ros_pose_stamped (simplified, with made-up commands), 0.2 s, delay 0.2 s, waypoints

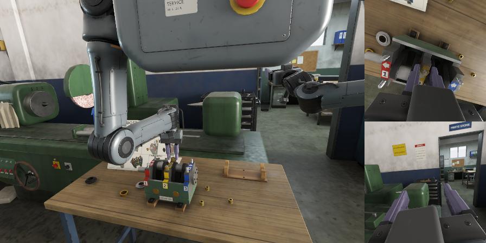R 535 -207 1333, 97 16 19, 14 -98 10, 80. L 351 237 975, -1 1 -100, 15 -99 -1, 25. Base. Camera -401 -48 1370, 92 28 -28, 28 -96 -5
right_pose: {position: {x: 0.5346, y: -0.2067, z: 1.3325}, orientation: {x: -0.630, y: -0.084, z: -0.772, w: 0.025}}
right_gripper: {position: 0.0799}
left_pose: {position: {x: 0.3510, y: 0.2374, z: 0.9754}, orientation: {x: -0.997, y: -0.074, z: 0.003, w: 0.003}}
left_gripper: {position: 0.0252}
base: {forward: 0.0000, left: 0.0000, turn_left: 0.000}

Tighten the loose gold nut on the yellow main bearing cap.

right_pose: {position: {x: 0.5348, y: -0.2067, z: 1.3329}, orientation: {x: -0.631, y: -0.086, z: -0.770, w: 0.022}}
left_pose: {position: {x: 0.3510, y: 0.2373, z: 0.9756}, orientation: {x: -0.858, y: -0.513, z: 0.001, w: 0.003}}
base: {forward: 0.0001, left: -0.0004, turn_left: 0.000}
